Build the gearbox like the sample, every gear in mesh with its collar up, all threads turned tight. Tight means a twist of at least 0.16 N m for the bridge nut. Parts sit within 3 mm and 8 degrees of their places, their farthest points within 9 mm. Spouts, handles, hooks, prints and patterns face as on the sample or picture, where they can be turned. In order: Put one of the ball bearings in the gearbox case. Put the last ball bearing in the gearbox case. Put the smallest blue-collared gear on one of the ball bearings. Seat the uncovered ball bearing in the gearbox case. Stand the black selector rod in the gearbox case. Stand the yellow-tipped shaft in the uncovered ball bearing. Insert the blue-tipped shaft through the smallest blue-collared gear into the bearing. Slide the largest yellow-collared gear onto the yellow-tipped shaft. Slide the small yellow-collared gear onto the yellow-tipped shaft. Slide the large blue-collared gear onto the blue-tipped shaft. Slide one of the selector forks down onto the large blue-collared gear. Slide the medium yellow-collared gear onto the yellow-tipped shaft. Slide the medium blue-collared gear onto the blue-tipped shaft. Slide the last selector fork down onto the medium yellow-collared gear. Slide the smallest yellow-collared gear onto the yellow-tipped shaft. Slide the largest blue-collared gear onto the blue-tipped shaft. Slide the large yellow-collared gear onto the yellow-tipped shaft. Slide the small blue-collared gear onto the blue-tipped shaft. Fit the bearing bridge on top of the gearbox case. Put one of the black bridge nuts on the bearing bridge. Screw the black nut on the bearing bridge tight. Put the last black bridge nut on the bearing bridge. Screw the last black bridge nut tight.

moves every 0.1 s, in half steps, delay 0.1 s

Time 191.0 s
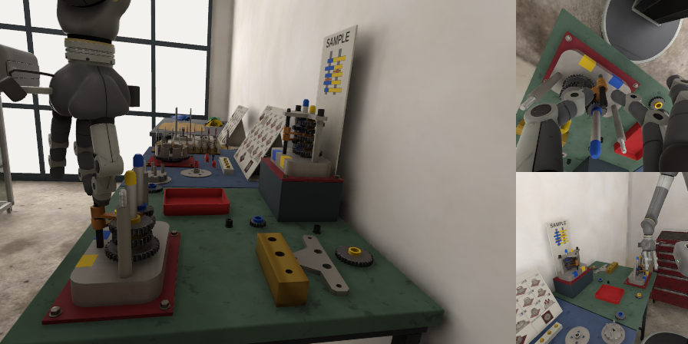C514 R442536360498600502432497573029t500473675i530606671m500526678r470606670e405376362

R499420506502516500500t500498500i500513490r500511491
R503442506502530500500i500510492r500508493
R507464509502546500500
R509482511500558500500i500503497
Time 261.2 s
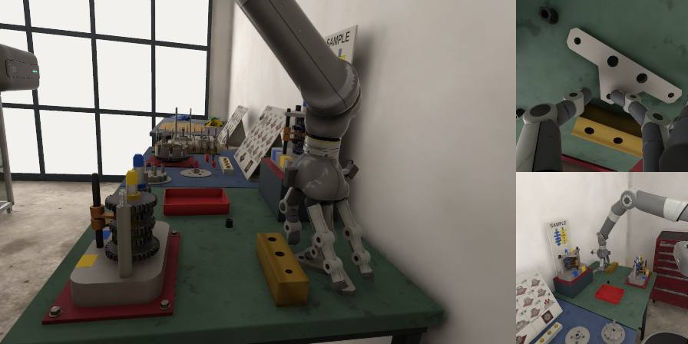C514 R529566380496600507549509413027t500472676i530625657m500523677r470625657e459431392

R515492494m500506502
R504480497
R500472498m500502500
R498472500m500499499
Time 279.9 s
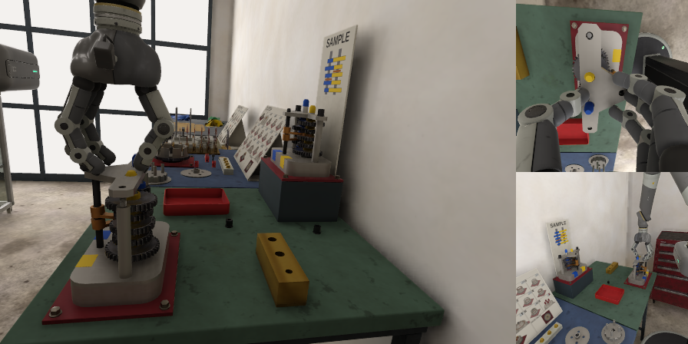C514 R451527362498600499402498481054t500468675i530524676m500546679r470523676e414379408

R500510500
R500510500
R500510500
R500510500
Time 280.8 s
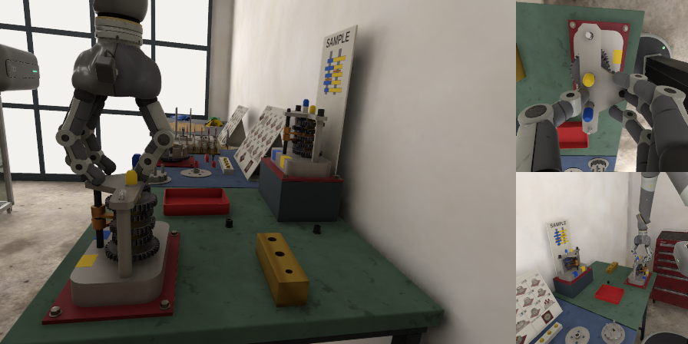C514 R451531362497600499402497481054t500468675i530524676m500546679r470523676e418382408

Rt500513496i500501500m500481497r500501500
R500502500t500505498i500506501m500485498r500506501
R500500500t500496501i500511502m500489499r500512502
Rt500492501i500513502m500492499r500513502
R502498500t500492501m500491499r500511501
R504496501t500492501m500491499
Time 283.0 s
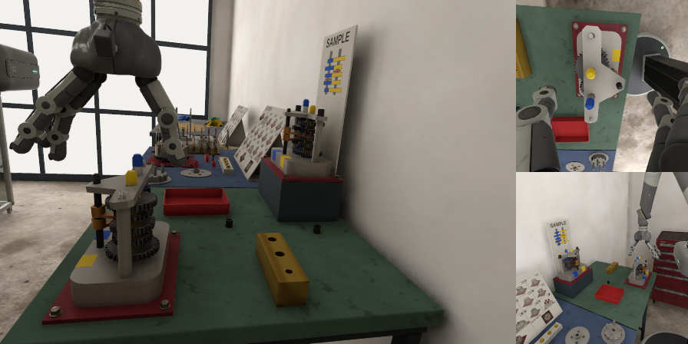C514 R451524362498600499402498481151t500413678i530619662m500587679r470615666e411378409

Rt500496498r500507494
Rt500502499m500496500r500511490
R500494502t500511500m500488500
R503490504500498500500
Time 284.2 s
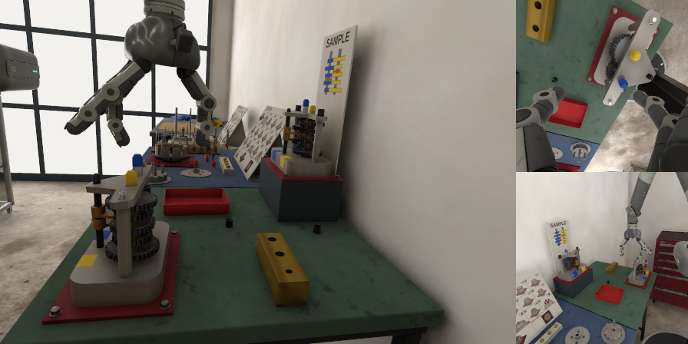C514 R464519377498600499416498447105t500430676i530625657m500558678r470619662e408377413

R547490559500460498500t500509499m500488497
R547490558502462498500t500509500m500488492
R547490557502462500500t500510500m500488486
R547490557500462500500t500510501m500488485
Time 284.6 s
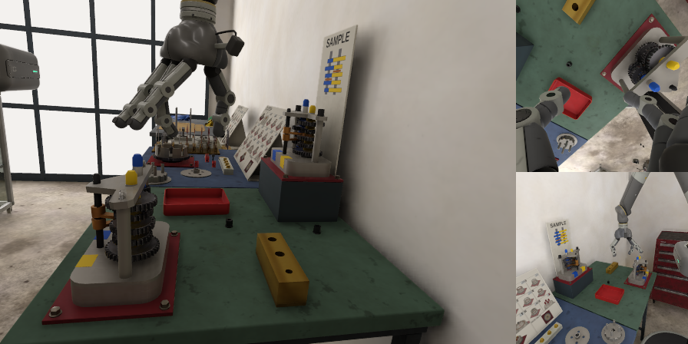C514 R474517390499600499436498423080t500439676i530625657m500543673r470619662e408379417

R545492556500462498500t500510500m500489489
R543492556502462498500t500511496m500489495
R540496548502466500500t500512490m500490498
R535506541500472500500t500512486m500495500
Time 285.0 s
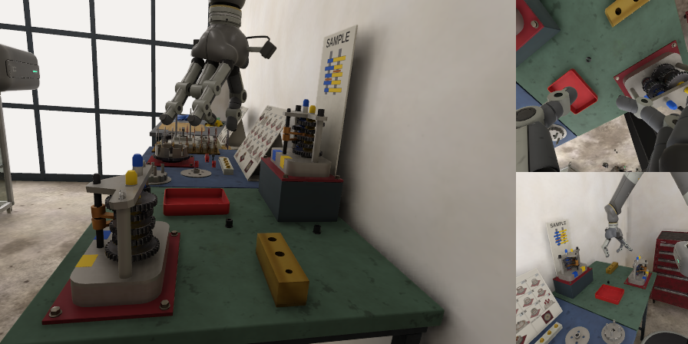C514 R484515403499600498461498408054t500451674i530625657m500529660r470619662e411381420

R526518532500478498500t500512485m500495500
R517528524500484498500t500511490m500496500
R512542514500490500500t500508495
R507558507502494500500t500506499
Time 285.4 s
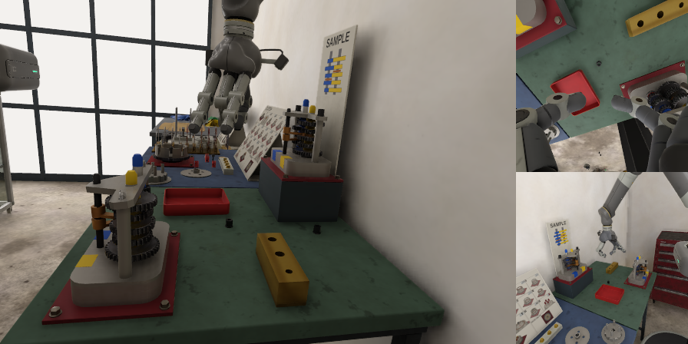C514 R490520410499600498476498403033t500467658i530625657m500523660r470619662e415385422

R506568503t500505500
R500572500t500506500
R498572500t500503499i500499501m500498499
R500574500t500505498i500495504m500492497r500503497
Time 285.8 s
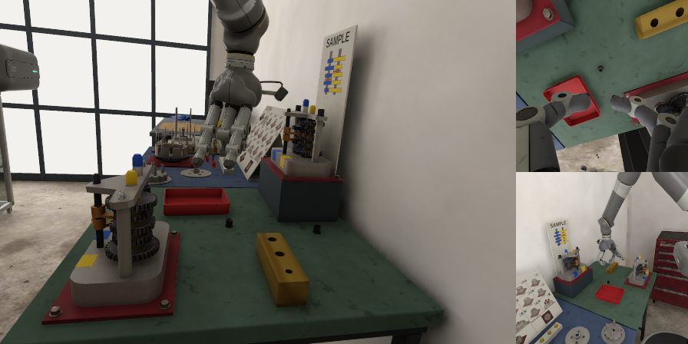C514 R490535410499600499478498403025t500473658i530625657m500521660r470619662e424393425

R500574500t500501500i500500501m500499500r500506495
R500572500t500504499i500497503m500494498r500504497
R500568500t500502501i500503498m500504502r500503497e537538497
R498564500r500504497e533536494
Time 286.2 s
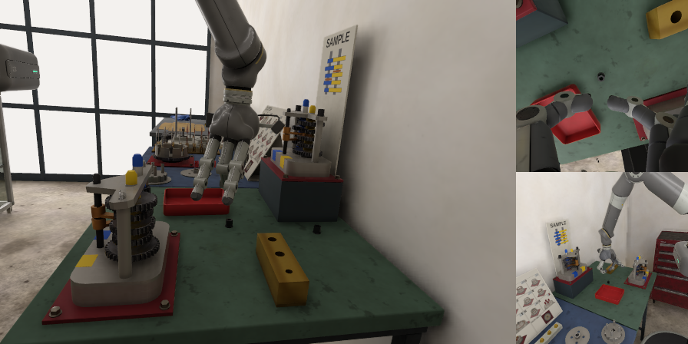C514 R490552410499600499478498403018t500475657i530623659m500517658r470622660e433402426

R500552500e527532497
R500540500e520524499
R500526500e512516498
R498514498e506508497
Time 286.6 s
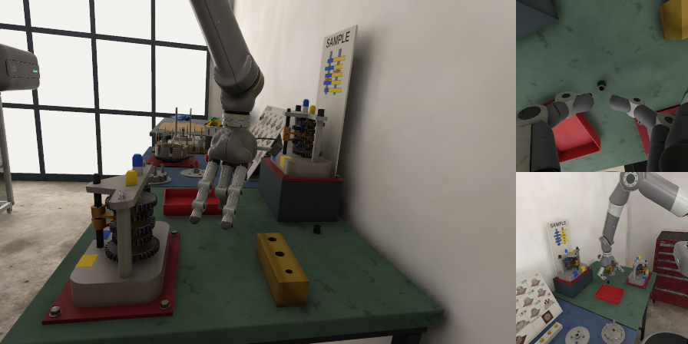C514 R490563410499600499478498403020t500477657i530624658m500520660r470624657e439410426

R498506500e502502498
R500502500
R500500500
hold
R500502500
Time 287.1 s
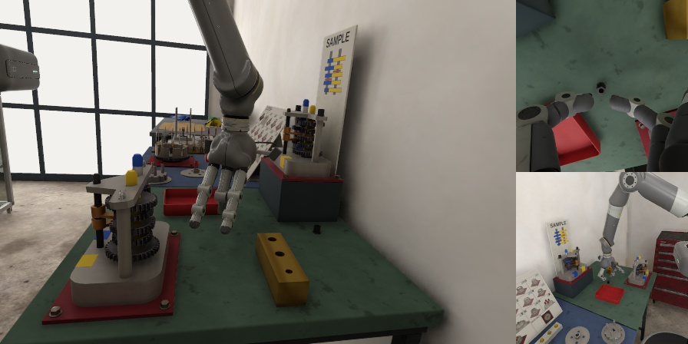C514 R490564410499600499478499403020t500477657i530624658m500521660r470624657e440411425

R500512500
R500526500
R502532500
R502532500t500504500m500496500
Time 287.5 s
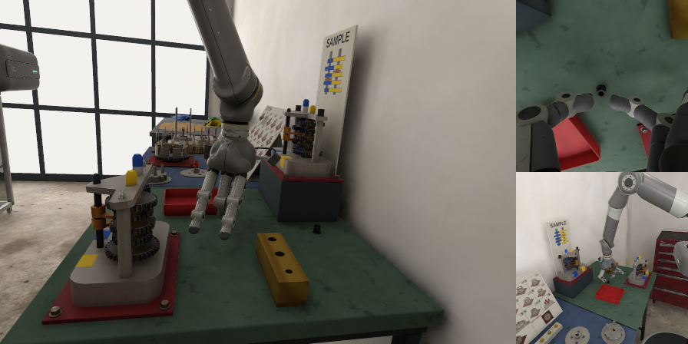C514 R490568410499600499478499403020t500477657i530624658m500521660r470624657e442413425

R500524500t500505500m500495500
R498516500m500495500
Rt500504500m500495500
Rt500498500m500498500
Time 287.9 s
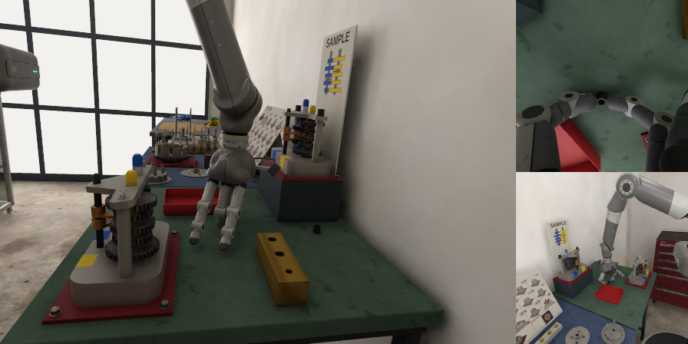C514 R490573410499600499478499403012t500481657i530624658m500516660r470624657e444417425

Rt500500499m500497498r500499501
Rt500502498i500496503m500494496r500493506
Rt500505497i500492507m500491495
Ri500490508m500492496r500492506
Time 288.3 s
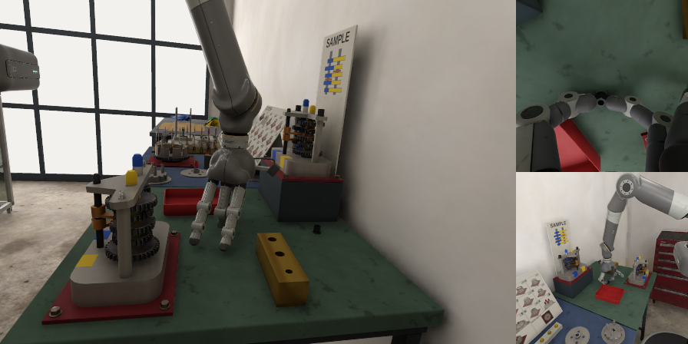C514 R490573410499600499478499403011t500480657i530621660m500515659r470621660e444417425

Rt500506498i500492506m500492497r500492506
Ri500494505r500492506
R500498500i500494504r500492505
R500486498498498500500m500491496r500492505
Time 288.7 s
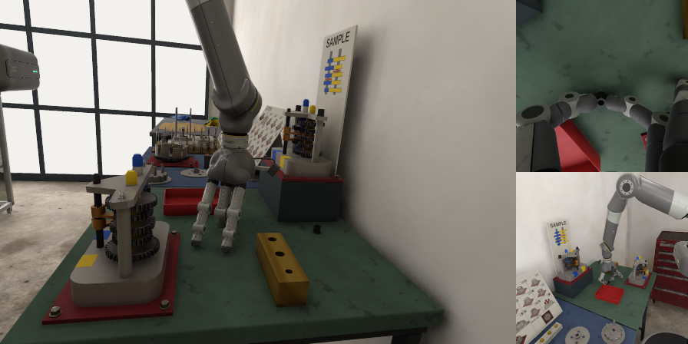C514 R490573410499600499478499403009t500481657i530612667m500514660r470612667e444417425

R497470492500490500500i500497502r500492505
R489454476500472500500r500492505
R483442459500454500500r500492505
R478440453500442500500
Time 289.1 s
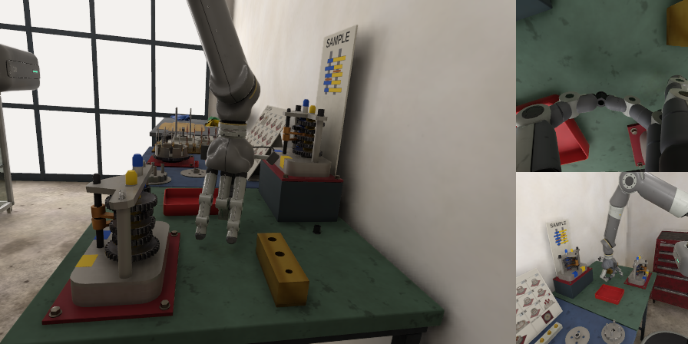C514 R489565407500600498493498400009t500481657i530605672m500514660r470603673e442412423

R475442446500436502500
R475444444500434502500
R475444444500434502500
R475444444500434502500
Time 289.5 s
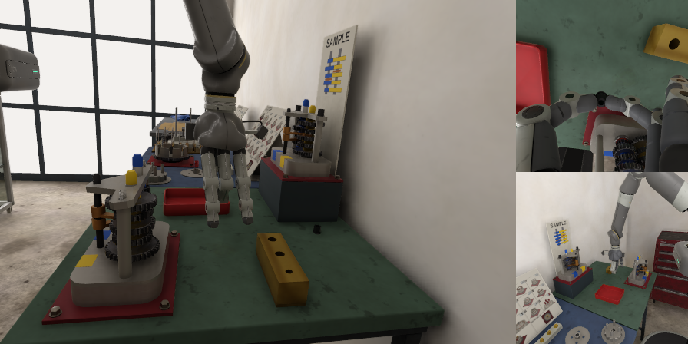C514 R484552395501600498542498409009t500481657i530606672m500514660r470598675e437398409

R475444446500434502500
R475446446500434502500
R475446444500434500500
R477444445500434500500
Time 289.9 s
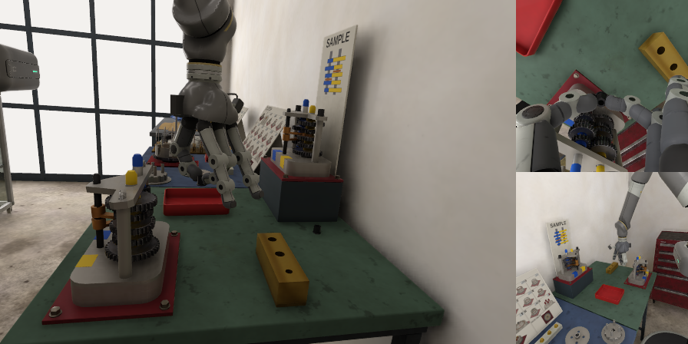C514 R478539383502600499581498442009t500481657i530606672m500514660r470598675e428386395

R477444445500436502500
R475444444500436502500
R475444444500434502500
R475446446500434502500
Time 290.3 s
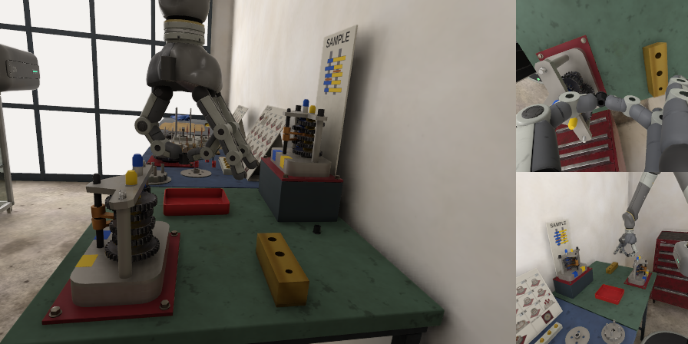C514 R473526370503600500599497489009t500481657i530606672m500514660r470598675e416378383

R477444447500434502500
R477444445500434502500
R477444445500434500500
R477444445500432500500
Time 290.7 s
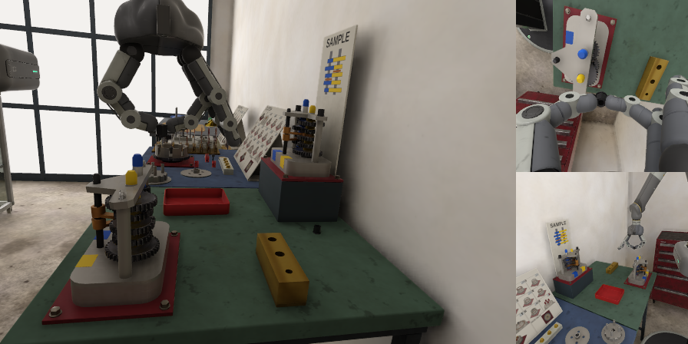C514 R467514358502600501592498540009t500481657i530606672m500514660r470598675e403372376

R477448447498434502500
R478460451498440502500
R481476457500446502500
R486506468500460502500
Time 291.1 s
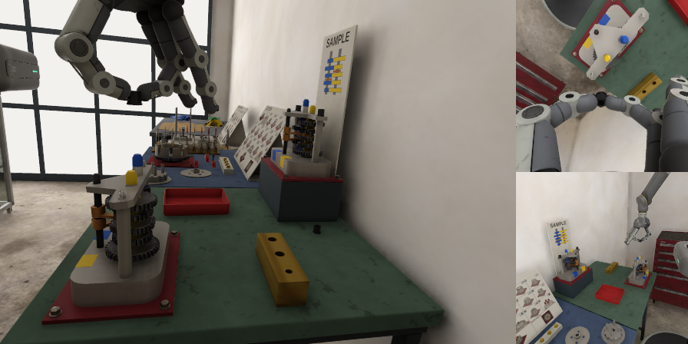C514 R462504346502600501562498578009t500481657i530606672m500514660r470598675e393369374

R493538479500476500500
R497574492500488500500
R498594498
R500586500
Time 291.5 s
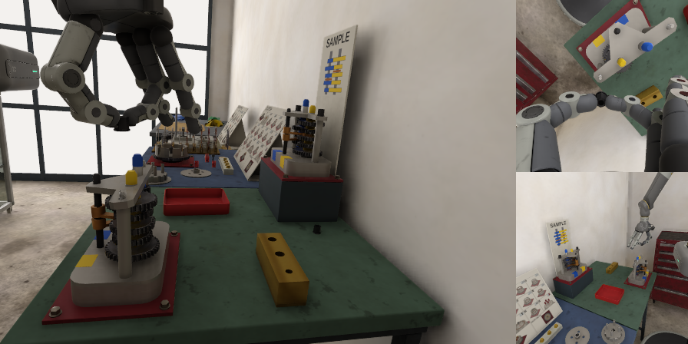C514 R460515343501600502548498588009t500481657i530606672m500514660r470598675e398371369

R500564500
R498538500
R498518500
hold
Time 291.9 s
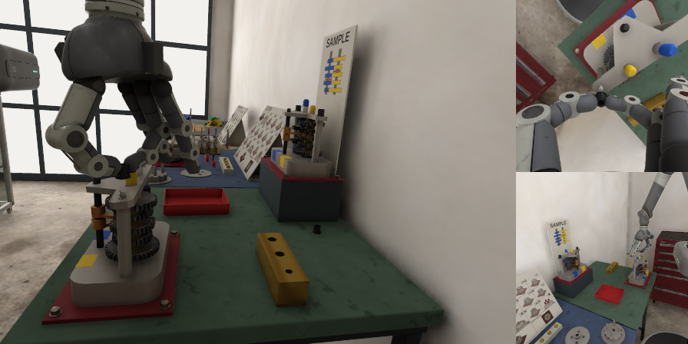C514 R460527342501600502548498588009t500481657i530606672m500514660r470598675e408377364

R500500502
hold
hold
R500508500
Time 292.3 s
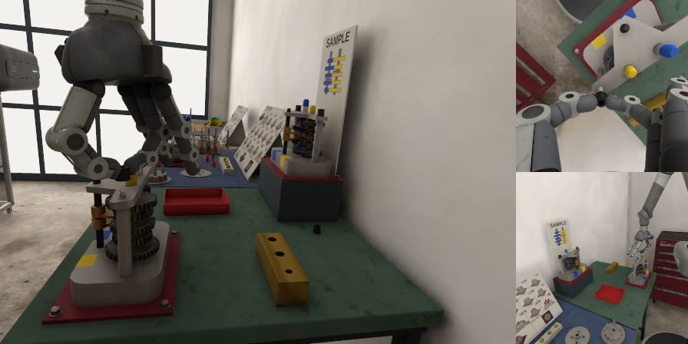C514 R460528343501600502548498588009t500481657i530606672m500514660r470598675e408377364

R500518500
R500520500
R500516500
R500514500
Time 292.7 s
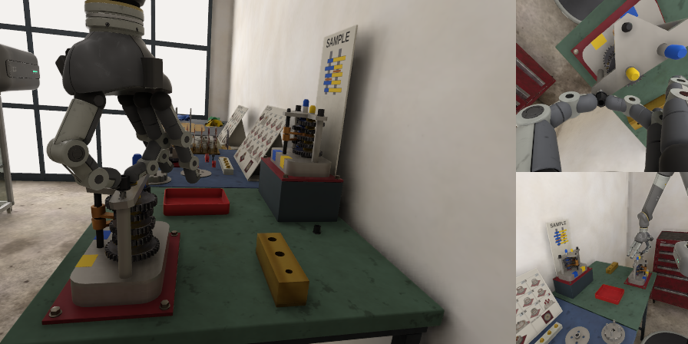C514 R460531343501600502548498587009t500481657i530606672m500514660r470598675e410378363

R500512502
R500510502
R500506500
hold
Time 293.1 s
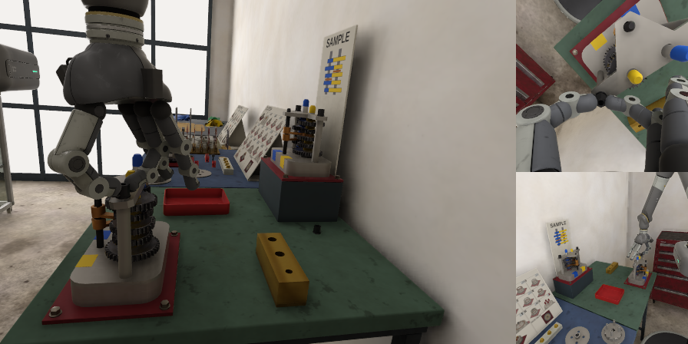C514 R460534343501600502548498587009t500481657i530606672m500514660r470598675e412380362

R500502500
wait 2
R500502500500546500500t500506497m500490495
R500502500500594500500
R500502500500608500500
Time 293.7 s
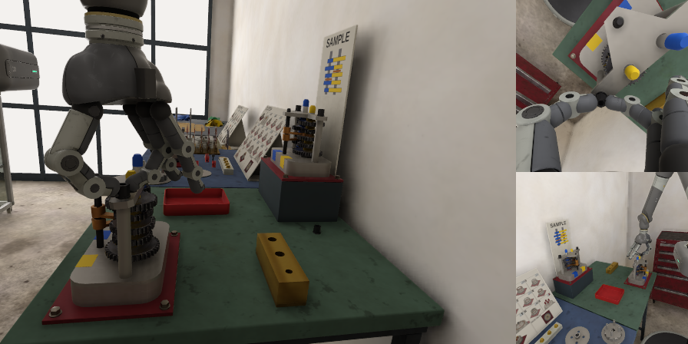C514 R460534343502600501568498573009t500481657i530606672m500514660r470598675e413380363

R500502500500610500500
R500502500500610500500
R500502500500610500500
R498502500500610500500
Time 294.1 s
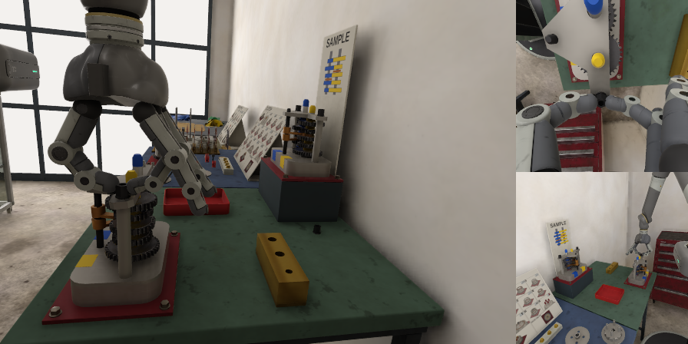C514 R460534342502600500600498498009t500482657i530606672m500514660r470598675e416380370

R498502500500610500500t500505498i500502499m500492496
R498502500500610500500t500502500i500501500m500497499
R500502500500594500500t500499500m500501500
R500500500500512500500t500497500m500502500
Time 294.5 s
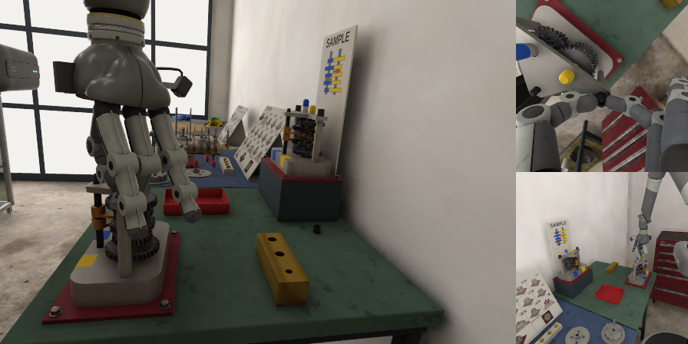C514 R460534342501600498566498425010t500482657i530607671m500515660r470598675e420381379

R498498500500428500500
R498494500500392500500
R500492500500384500500
R500494502500384500500
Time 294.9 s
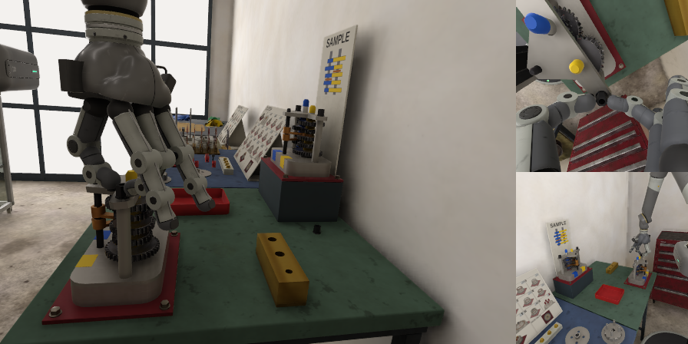C514 R460533342502600499595498468015t500479657i530605672m500518660r470598675e418380376

R500494500500384500500t500501501i500517487r500526481
R500494500500384500500t500502500i500518486m500497498r500524483
R500494500500386500500t500504499i500512490m500494497r500514491
R500496500500386502500t500505501i500510491m500496501r500510493
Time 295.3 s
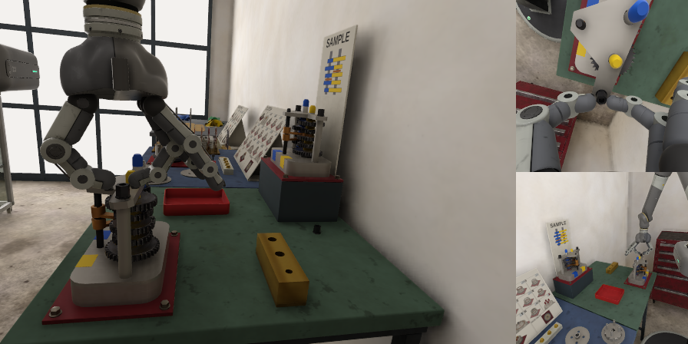C514 R460532342502600501584498555013t500480657i530617664m500516659r470618662e413379367

R500496500500402500500m500502501
R500498500500484500500t500499501i500508493m500501501
R500498500500572500500t500501499i500505496m500497498r500499501
R500500502500612500500t500505497i500499500m500490495r500493506
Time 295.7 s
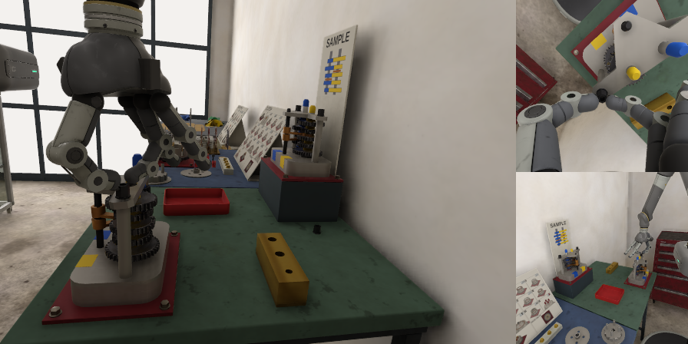C514 R460531342501600501559498581009t500483658i530620661m500515660r470624657e411378362

R500500502500616500500t500507496i500494505m500488494
R498500500500616500500i500492506r500492506
R498500500500616500500i500492506r500492506
R498500500500616500500i500492506r500492506
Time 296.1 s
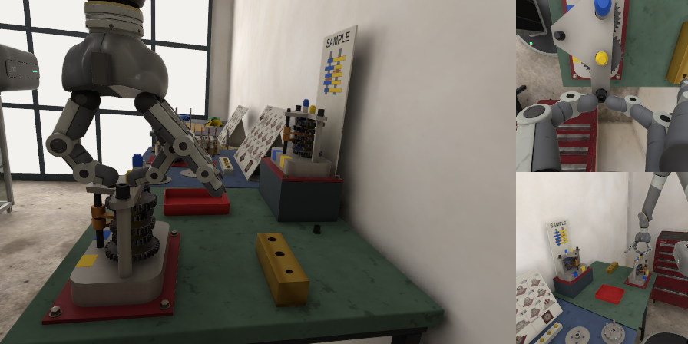C514 R460531342502600500600498504009t500482658i530615665m500515660r470616664e414378370

R498500500500616500500t500505497i500495503m500491496r500495503
R498500500500614500500t500502499i500501499m500497499r500501499
R500500500500598500500t500499500i500504497m500501500r500505496
R500500502500516500500t500498500i500505496
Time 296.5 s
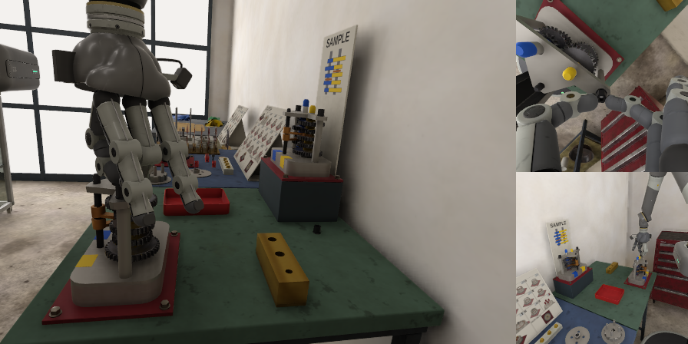C514 R460531342501600499567498426009t500482658i530607671m500515660r470611667e418379378

R498500502500428500500
R498500498500390500500i500505496m500501500
R500500498500382500500i500503498
R500500500500384500500i500509494r500504497
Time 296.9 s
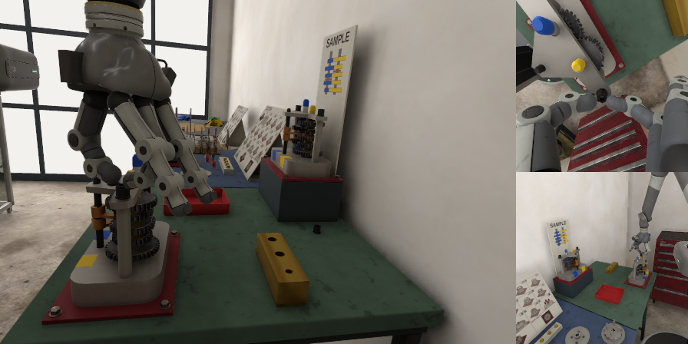C514 R460531342502600499595498468012t500481658i530608670m500516660r470615664e416379375

R500500500500386500500r500507495
R500500500500384500500t500501500i500512490r500507494
R500500500500384500500t500505500i500511491m500496500r500506495
R500500500500386500500m500495500
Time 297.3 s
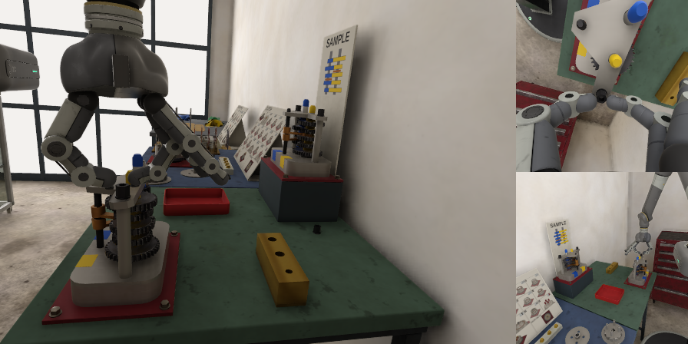C514 R460531342501600501584498555012t500481658i530618663m500516660r470622660e413378367

R500500500500402500500t500505500m500495500
R500500502500486500500t500500499m500499499
R500500502500574500500t500502498i500499501m500495497r500501499
R500500502500610500500t500504496i500495504m500490494r500497502
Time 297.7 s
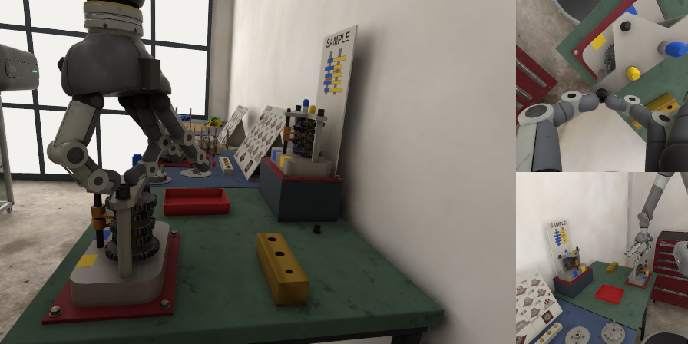C514 R460531342501600501559498581007t500483658i530625657m500514660r470622659e410378362

R500500500500616500500t500507496i500491507m500489494r500493506
R500500500500616500500i500492507r500492506
R500500500500616500500i500492506m500488494r500494505
R498500500500614500500i500492506r500495504
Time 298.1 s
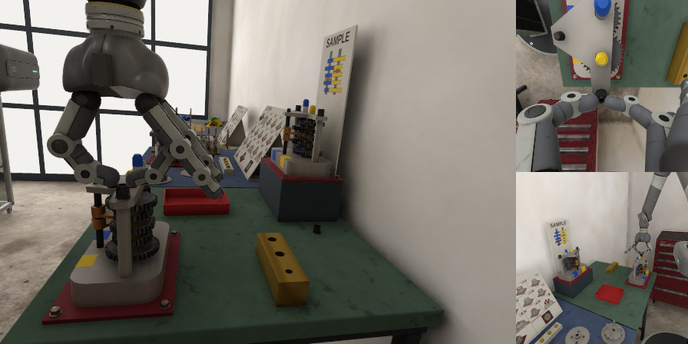C514 R460531342501600500600499504007t500483658i530617664m500514660r470613666e414378370

R498500500500614500500t500506497i500495503m500491496
R498500500500616500500t500502499i500502499m500497499r500501500e520506545
R498500500500598500500t500499500i500506496m500501500r500503498
R498500500500516500500t500497500m500502500
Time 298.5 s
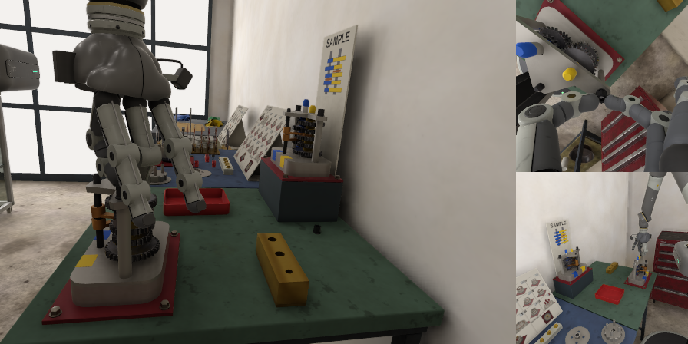C514 R460531342501600499567499426007t500483658i530613666m500514660r470610669e418379378

R498500500500428500500m500502500
R498500500500388500500
R500500500500382500500
R502500500500384500500m500501499
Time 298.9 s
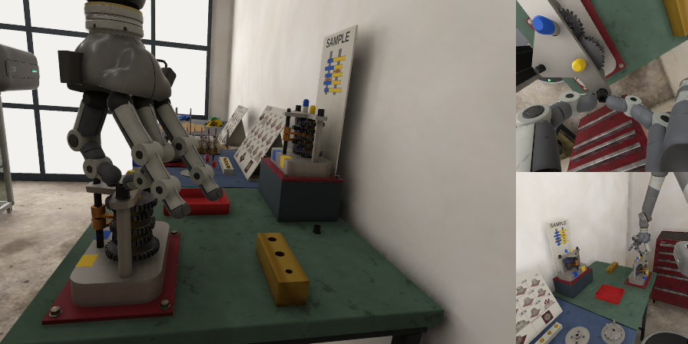C514 R460531342501600500595499469012t500481658i530617664m500516661r470614666e416379375

R500500500500386500500
R500500500500386500500i500504497r500505496
R500500500500384500500t500505500i500508493m500496500r500511490
R500498500500384500500
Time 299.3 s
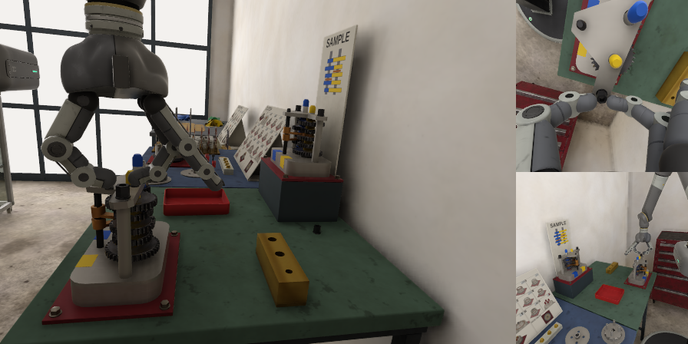C514 R460531342501600501584499555013t500481658i530618663m500517660r470615665e413378367

R500500500502402500500t500505499m500495500
R500500500502486500500t500500499m500499499
R500500500500574500500t500502498i500500499m500495497r500504496
R502500502498610500500t500505496i500496503m500491494r500501500
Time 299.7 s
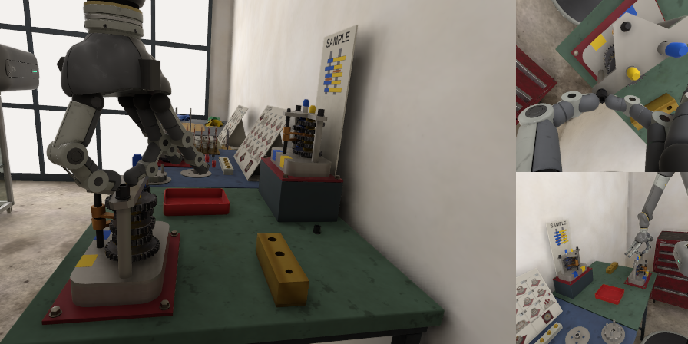C514 R460531342501600502559498581008t500483658i530623658m500515661r470619662e411379362

R500500502500616500500t500507496i500492506m500488493r500496503
R500500500500616500500i500492506m500489494r500494505
R500500498500616500500i500495504m500489494r500492506
R498500500500616500500i500498501r500492505
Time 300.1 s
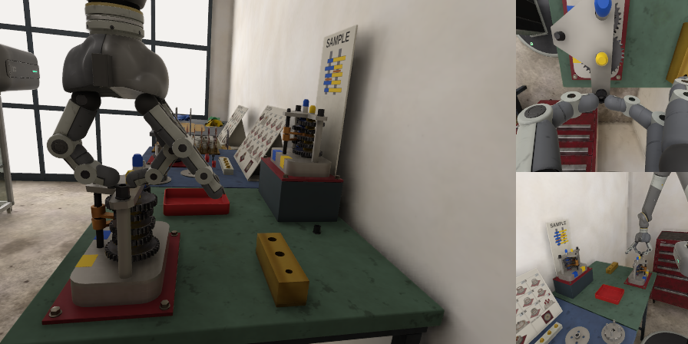C514 R460531342501600500600499505007t500483658i530610669m500514660r470615665e414378369

R498500500500616500500t500506497m500491496r500495503
R498500500500614500500t500502499m500497499r500502499
R498500500498598500500t500499500m500501500r500506496
R498500500498518500500t500497500m500502500
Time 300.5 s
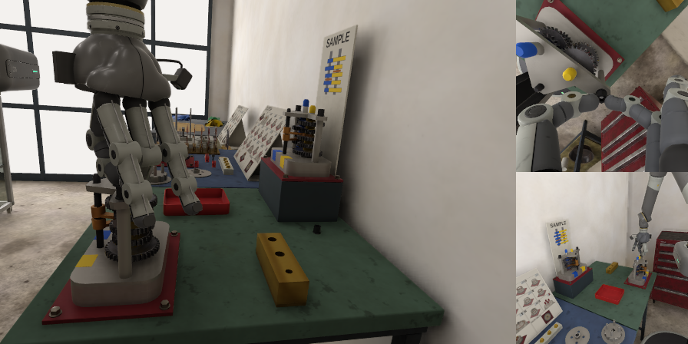C514 R460531342501600499567498426007t500484658i530604673m500514660r470611668e418379378

R500500500500434500500i500506496
R500500498500398500500r500503497
R500500500500390500500i500508495r500505496
R500500502500390500500i500512492m500501500r500510492
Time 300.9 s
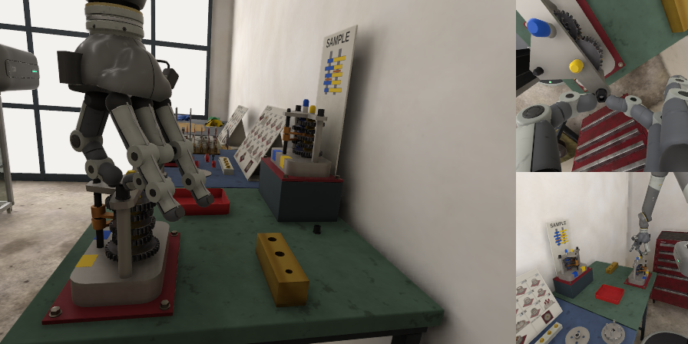C514 R460531342502600499593498464011t500481658i530605672m500516660r470610669e416379375

R500498500500392500500i500515489r500508494
R500498500500394500500i500511492r500508494
R500500500500392500500t500505500i500510491m500496500r500511491
R500500500500392500500m500495500
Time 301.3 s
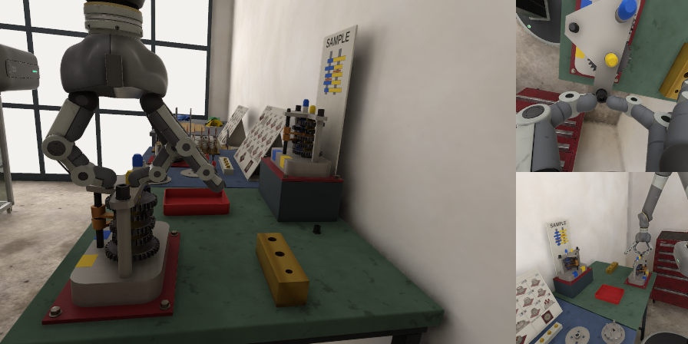C514 R460531342502600500589498546012t500481658i530619662m500517660r470616664e413378367

R500500500500400500500t500505500m500495500
R502500500500440500500t500501499m500498499
R502500500500482500500t500503497i500503497m500494496r500499501
Rt500506495i500499501m500490493r500494505
